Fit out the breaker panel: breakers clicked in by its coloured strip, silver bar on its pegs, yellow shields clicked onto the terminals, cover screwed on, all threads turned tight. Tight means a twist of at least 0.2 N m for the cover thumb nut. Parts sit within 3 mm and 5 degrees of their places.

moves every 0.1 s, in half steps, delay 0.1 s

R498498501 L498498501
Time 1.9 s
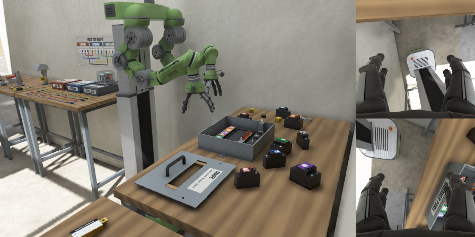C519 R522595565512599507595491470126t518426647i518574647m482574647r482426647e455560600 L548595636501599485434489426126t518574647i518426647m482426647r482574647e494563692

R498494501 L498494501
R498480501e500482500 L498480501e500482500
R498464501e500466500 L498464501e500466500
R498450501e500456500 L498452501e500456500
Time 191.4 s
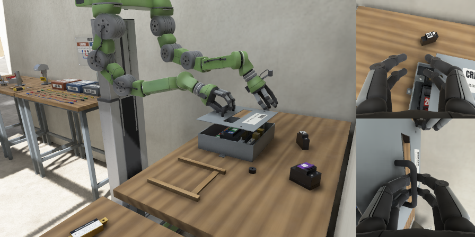C519 R554579516576535445530406481000t519493647i518501643m482504644r482495645e432562571 L603584533556579474457500410036t519526647i518474647m482473646r482526646e517538609

R504542526 Lr500503501
R500540507
R498530501i500457458m500454455
R497516502
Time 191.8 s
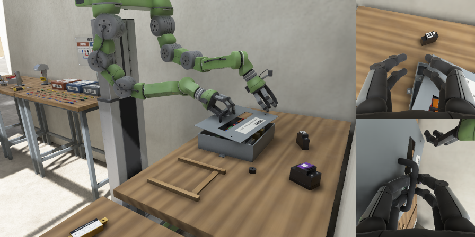C519 R556587523576535446529406482000t519493647i518501643m482503644r482495645e432565572 L603584533556579474457500410036t519526647i518474647m482473646r482526646e517538609

R497504502
hold
hold
hold
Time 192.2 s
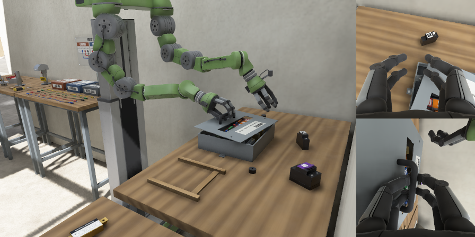C519 R556590523577534446529406482000t519493647i518501643m482504644r482495645e431565572 L603584533556579474457500410036t519526647i518474647m482473646r482526647e517538609

hold
R497496502
R496496500
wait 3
R498496504496498500500
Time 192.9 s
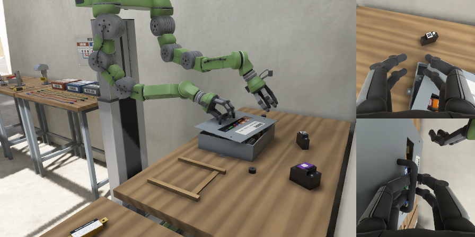C519 R555590523577534446530406482000t519493647i518501643m482504644r482495645e431565572 L603584533556579474457500410036t519526647i518474647m482473646r482526647e517538608

R498494504494494501500
R498492504493492504500
R498490504493492504500
R498490504493492504500
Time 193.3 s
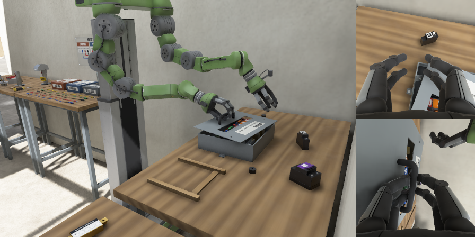C519 R555589523578534447532406487000t519493647i518501643m482504644r482495645e431565572 L603584533556579474457500410036t519526647i518474647m482473646r482526647e517538608

R499492505493492504500
hold
hold
hold
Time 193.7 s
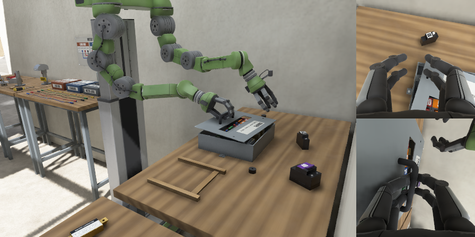C519 R555589524579535450536407492000t519493647i518501643m482503644r482495645e430564572 L603584533556579474457500410036t519526647i518474647m482473646r482526647e517538609

hold
hold
R497492502
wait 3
R502494503491492501500
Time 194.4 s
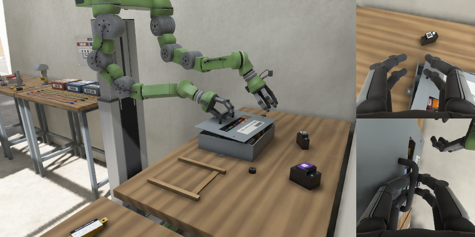C519 R555589524579535450536407492000t519493647i518501643m482503644r482495645e430564572 L603584533556579474457500410036t519526647i518474647m482473646r482526647e517538609

R504496502485484502500
R501496502489486502500
R498498501
R498504504
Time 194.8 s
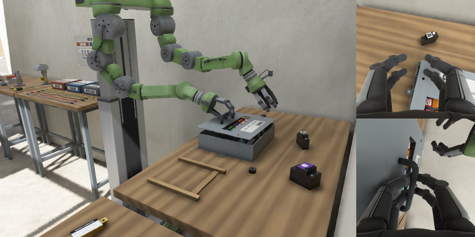C519 R556589524583533454538407501000t519493647i518501643m482503644r482495645e430564572 L603584533556579474457500410036t519526647i518474647m482473646r482526647e517538609

R498510504497500499500
R498510504
R497510502
R497512502
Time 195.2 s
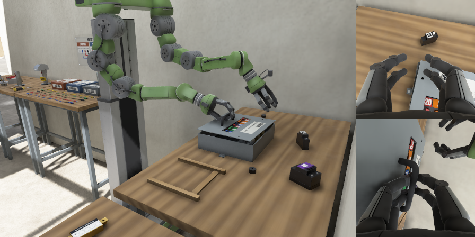C519 R557591524583533454537407502000t519493646i518501643m482503644r482495645e430565572 L603584533556579474457500410036t519526647i518474647m482473646r482526647e517538609

R497514502
hold
R498502501
L498498501
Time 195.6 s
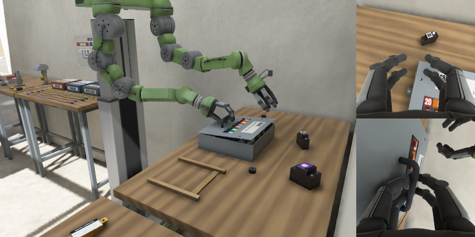C519 R556593524583532454537407502000t519493646i518501643m482503644r482495645e430565572 L603584533556579474457500410036t519526647i518474647m482473646r482526647e517538608

hold
hold
R498494501
R498488501
R498484501
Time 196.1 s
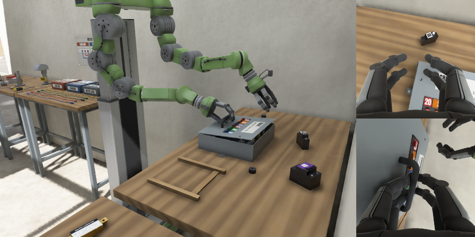C519 R556593524583532454537407502000t519493646i518501643m482503644r482495645e430565572 L603584533556579474457500410036t519526647i518474647m482473646r482526647e517538608

R499482503
R498486504
hold
hold
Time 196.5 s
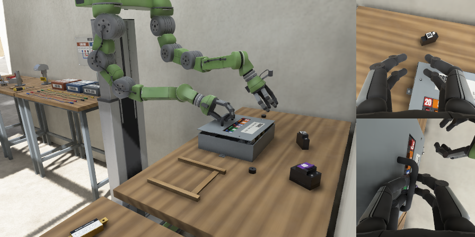C519 R557591524583533454537407502000t519493646i518501643m482503644r482495645e430565572 L603584533556579474457500410036t519526647i518474647m482473646r482526647e517538608

hold
R497488499500498500500
R500484496502498499500
R501480495502496499500
R501480495501496497500
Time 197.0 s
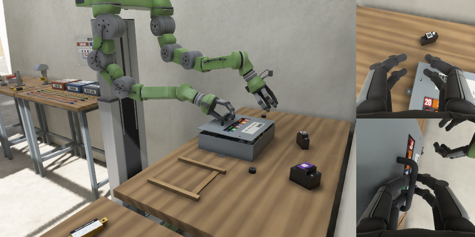C519 R557591523583533455538407501000t519493646i518501643m482503644r482495645e430564572 L603584533556579474457500410036t519526647i518474647m482473646r482526647e517538608

R499484498
hold
hold
hold
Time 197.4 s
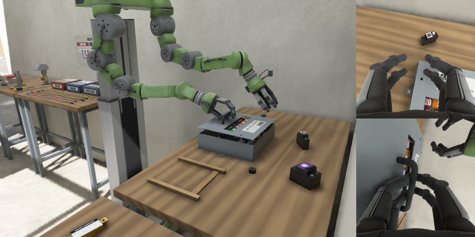C519 R557589522584533457537407501000t519493646i518501643m482503644r482495645e430563571 L603584533556579474457500410036t519526647i518474647m482473646r482526647e517538608

R499496503
R498496504500498496500
R498498504
R498500504
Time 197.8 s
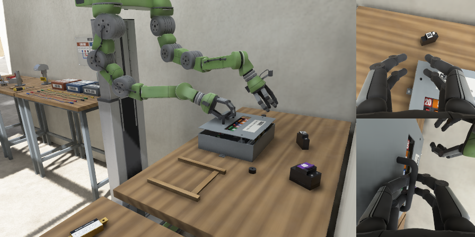C519 R558589523585532458536407501000t519493646i518501643m482503644r482495645e430563571 L603584533556579474457500410036t519526647i518474647m482473646r482526647e517538608

R497504502
R497510502
R497512502
R499510503
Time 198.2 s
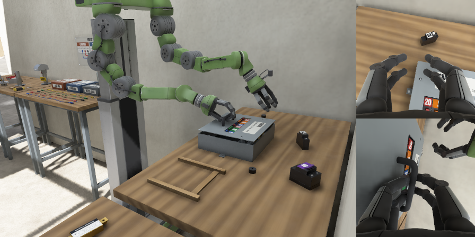C519 R557591523585532458536407501000t519493646i518501643m482503644r482495645e430564571 L603584533556579474457500410036t519526647i518474647m482473646r482526647e517538608

R499508503
R497510502
hold
hold
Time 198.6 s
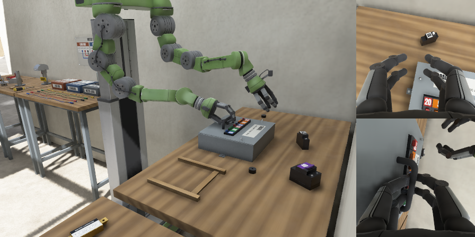C519 R557595523585532458536407501000t519493646i518501643m482503644r482495645e430565571 L603584533556579474457500410036t519526647i518474647m482473646r482526647e517538608

hold
R491502505519522500500t499533477i500464470m500462468r500541467
R485504506538544501500t500512494i500486492m500485492r500517492
R486500504533536508500t500499500i500500501m500499500r500500501
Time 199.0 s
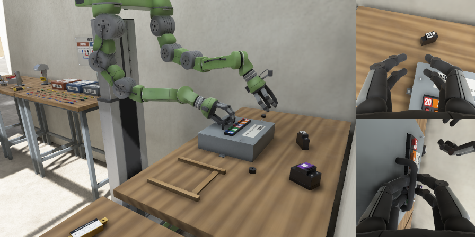C519 R557595523580536452535407488000t519493647i518501643m482504644r482495645e431565571 L603584533556579474457500410036t519526647i518474647m482473646r482526647e517538608

R492498502523514519500t500499500i500501500m500501500r500499500
R495500503522502529500t500496500i500509502m500506501r500494500
R495500503525500534500t500491499i500515502m500512501r500489500
R497498502526500536500t500485499i500521503m500517501r500483500
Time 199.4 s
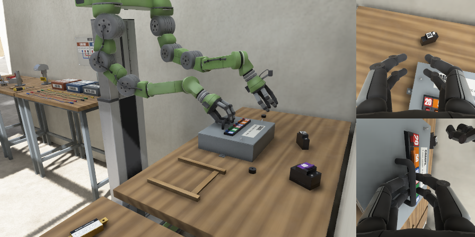C519 R555596523567557452546418467002t519488647i518505644m482508646r482491646e437562571 L603584533556579474457500410036t519526647i518474647m482473646r482526647e517538608

R498498501524500532500t500485499i500519502m500517501r500483500
R497496502517500525500t500491500i500513501m500512500
R494494506510500517500i500507500m500507500r500494500
R490488506506500510500
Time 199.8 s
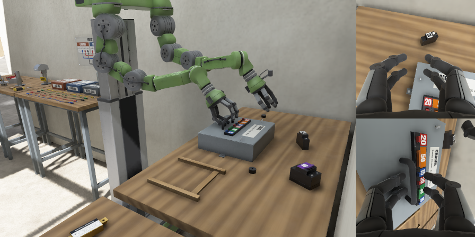C519 R554596524553576462562435456038t519472647i518526647m482526647r482473646e446556567 L603584533556579474457500410036t519526647i518474647m482473646r482526647e517538608

R486480508505500504500
R479472512
R479464515
R486458511
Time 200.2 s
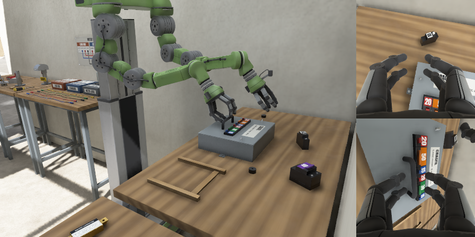C519 R551591526551579464564438454040t519472647i518528646m482528647r482472646e446554567 L603584533556579474457500410036t519526647i518474647m482473646r482526647e517538608

R494454506
R499454503
R500460500
R498474501
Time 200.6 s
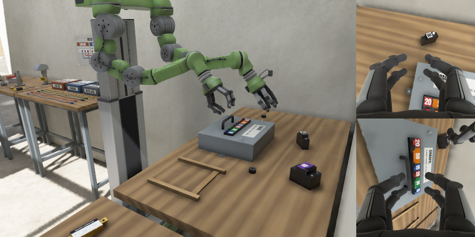C519 R550582527551579464564438454040t519472647i518528646m482528647r482472646e445551568 L603584533556579474457500410036t519526647i518474647m482473646r482526647e517538608

hold
hold
hold
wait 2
R500500500
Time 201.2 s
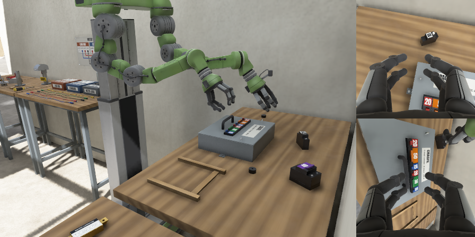C519 R550580527550579464564438454040t519472647i518528646m482528647r482472646e446550568 L603584533556579474457500410036t519526647i518474647m482473646r482526647e517538608

hold
R498500501
hold
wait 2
B504500500
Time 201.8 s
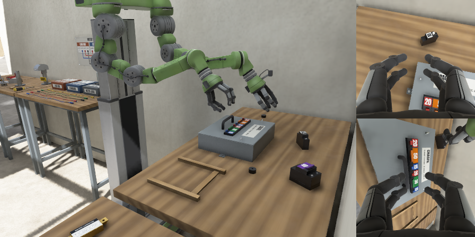C519 R550580527550579464564438454040t519472647i518528646m482528647r482472646e446550568 L603584533556579474457500410036t519526647i518474647m482473646r482526647e517538608

B513500500
B523499500
B532499500
R506504494501500502500 B540499500
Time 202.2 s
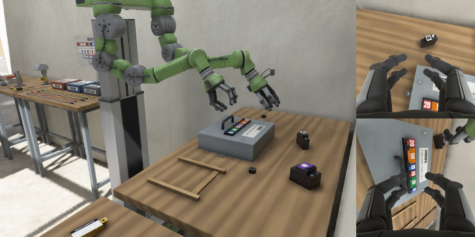C519 R553579524551578464564438455040t519472647i518528646m482528647r482472646e450550564 L606583531556579473457500410036t519526647i518474647m482473646r482526647e521538605

B545499500
B547499500
B546499500
R494496506 B544499500
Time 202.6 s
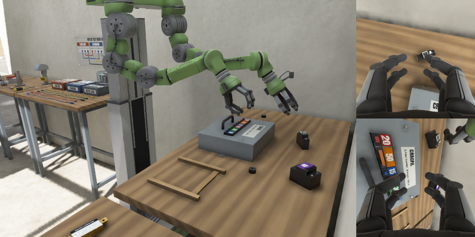C519 R570580512550579465564439454040t519472647i518528646m482528647r482472646e466550553 L622585519555579474457500410036t519526647i518474647m482473646r482526647e537538594

B540499500
B534499500
B525499500
B516500500
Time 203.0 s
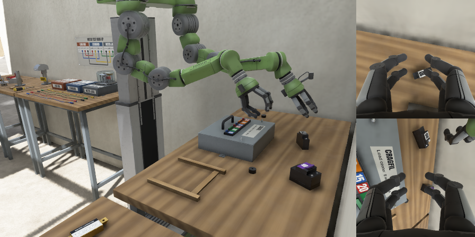C519 R584580501550579465564439454040t519472647i518528646m482528647r482472646e479550543 L636584508555579474457500410036t519526647i518474647m482473646r482526647e550538584

hold
hold
hold
hold
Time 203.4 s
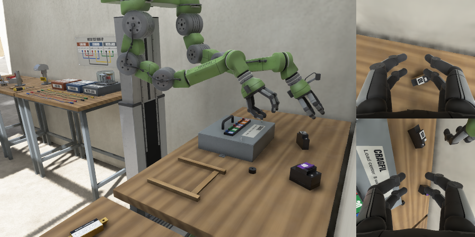C519 R587580499550579465564439454040t519472647i518528646m482528647r482472646e482550540 L640584506555579474457500410036t519526647i518474647m482473646r482526647e553538581

hold
hold
hold
hold
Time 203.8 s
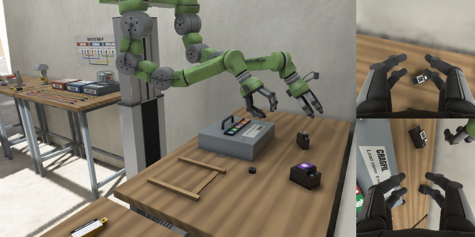C519 R587580499550579464564439454040t519472647i518528646m482528647r482472646e483550540 L639584506556579474457500410036t519526647i518474647m482473646r482526647e554538581

hold
hold
R486504485504502502500t500498500i500503500m500503500r500497500
R479510464506502506500t500492500i500508500m500508500r500492500
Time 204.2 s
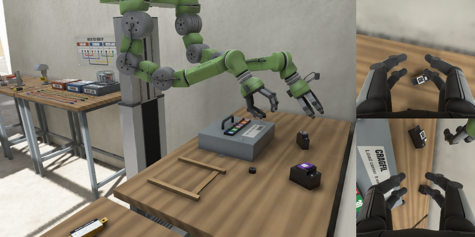C519 R587580499550579464564438454040t519472647i518528646m482528647r482472646e483550540 L639584506556579474457500410036t519526647i518474647m482473646r482526647e554538581

R469510444511504510500t500487500i500514500m500514500r500486500
R461508430515506514500t500487500i500513500m500513500r500487500 L500500500
R452504419518508519500
R446502413520508523500
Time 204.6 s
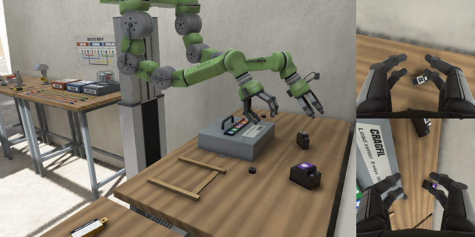C519 R580583488543585470567447448063t519460647i518539647m482539647r482461647e484548536 L639584506556579474457500410036t519526647i518474647m482473646r482526647e554538581

R444502410521510524500
R446506409521510524500
R449518410523510526500
R453532416521512527500
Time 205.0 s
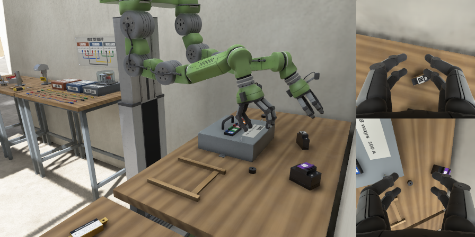C519 R569584468526595482570469436070t519457647i518543646m482543647r482457646e490540523 L639584506556579474457500410036t519526647i518474647m482473646r482526647e554538581

R459550431519510524500
R468566447515508521500
R480570470510508517500
R491564489507506512500
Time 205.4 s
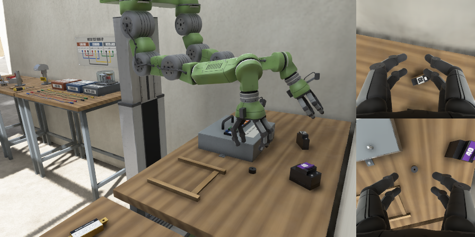C519 R559596453507600496569493428070t519457647i518543646m482543647r482457646e498533508 L639584506556579474457500410036t519526647i518474647m482473646r482526647e554538581

R497554499504502507500
R499540503
R499522503
hold
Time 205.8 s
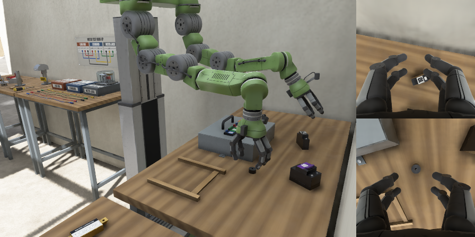C519 R558608451500600501567501426070t519457647i518543646m482543647r482457646e502533503 L639584506556579474457500410036t519526647i518474647m482473646r482526647e554538581

hold
hold
hold
hold
R500496504
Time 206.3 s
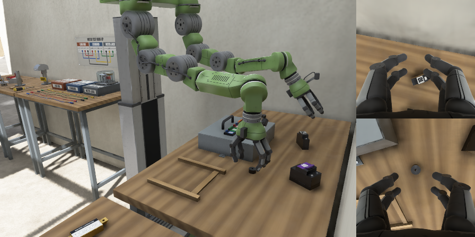C519 R558609451500600500567500426070t519457647i518543646m482543647r482457646e502534504 L639584506556579474457500410036t519526647i518474647m482473646r482526647e554538581

hold
hold
hold
R503514505498502501500t500506500i500494500m500494500r500506500
R506528506t500511500i500489500m500489500r500511500
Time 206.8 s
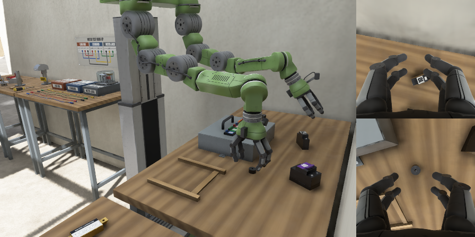C519 R558609451500600500567500426070t519457647i518543646m482543647r482457646e502534504 L639584506556579474457500410036t519526647i518474647m482473646r482526647e554538581

R503534505t500512500i500488500m500488500r500512500
R501528502t500512500i500488500m500488500r500512500
R498522504t500513500i500488500m500488500r500512500
R498512504t500513500i500488500m500488500r500512500
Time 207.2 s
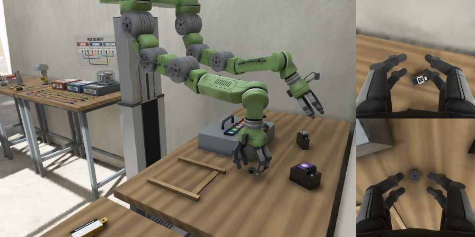C519 R559616451500600500567500426046t519469647i518531647m482531647r482469647e504536503 L639584506556579474457500410036t519526647i518474647m482473646r482526647e554538581

R498506504t500513500i500488500m500488500r500512500
Rt500506500i500490500m500493500r500510500
Rt500501500i500499500m500495500r500505500
Rt500504498i500497498m500498499r500501499
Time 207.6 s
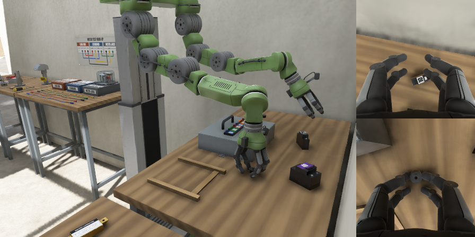C519 R559618451500600500567500426022t519482648i518520647m482518647r482482647e504536503 L639584506556579474457500410036t519526647i518474647m482473646r482526647e554538581

Rt500508497i500492497m500494498r500505498
Rt500511496i500486495m500490496r500510496
Rt500511496i500484495m500489496r500511496
R498496504
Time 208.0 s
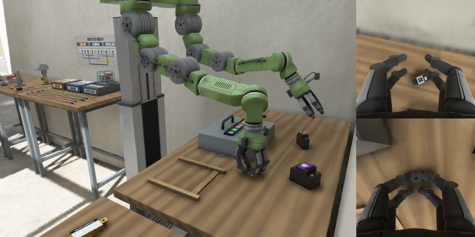C519 R559618451500600500567500426020t519484647i518520647m482510644r482490644e504536503 L639584506556579474457500410036t519526647i518474647m482473646r482526647e554538581

R498490504
R499484503r500502499
R499474503
R498466504
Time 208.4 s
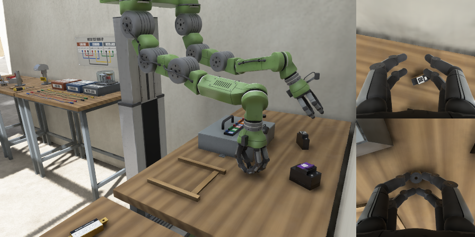C519 R559616451500600500567500426020t519484647i518520647m482507643r482493643e504536503 L639584506556579474457500410036t519526647i518474647m482473646r482526647e554538581

R498460504
R498460504
R499474503
R497492502
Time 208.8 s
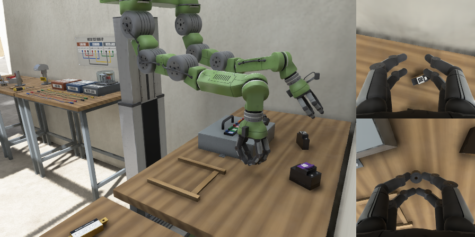C519 R559608451500600499567499426020t519484647i518520647m482507643r482493643e503534504 L639584506556579474457500410036t519526647i518474647m482473646r482526647e554538581

hold
hold
R499486503500486500500e503500498
R499472505500470500500e502498499
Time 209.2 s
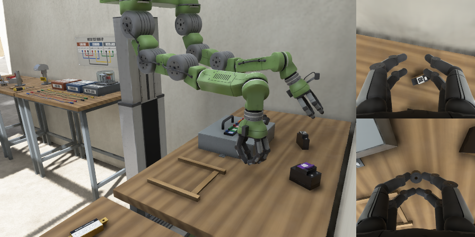C519 R559608451500600500568500426020t519484647i518520647m482507643r482493643e503533504 L639584506556579474457500410036t519526647i518474647m482473646r482526647e554538581

R498466508500456500500e501496502
R499464510500444500500e501496502
R498468513501438502500e502498503
R499470514501436502500
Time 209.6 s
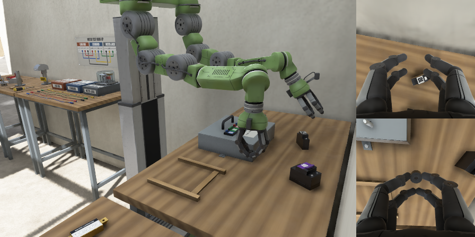C519 R559601452500600500590500456020t519484647i518520647m482507643r482493643e502533505 L639584506556579474457500410036t519526647i518474647m482473646r482526647e554538581

R499472517500434500500
R500476519500434500500
R498478520501434502500
R499478522500434500500
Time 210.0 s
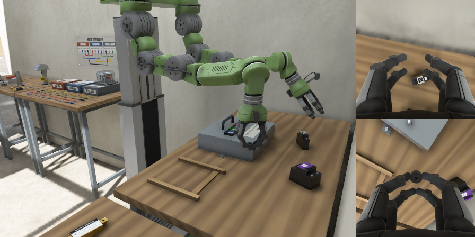C519 R560595456500600500600500504020t519484647i518520647m482507643r482493643e501534507 L639584506556579474457500410036t519526647i518474647m482473646r482526647e554538581

R498482524500436500500
R498484524501434502500
R500486523501434502500
R500486523500434500500
